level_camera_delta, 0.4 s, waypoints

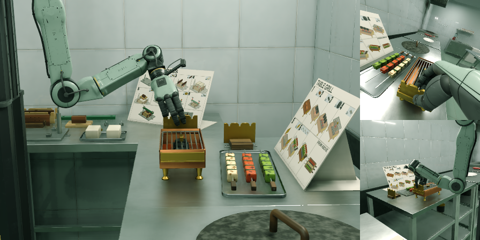R -4 396 1706, 33 94 -5, 1 -6 -100, 18, tips 19 37 149, 31 74 150, 8 75 150, -13 48 79. Base. Camera 529, 0 23 97, 100 1 0

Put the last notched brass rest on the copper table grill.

R514452510501500498501t500499500i500500500m500501500r500500500
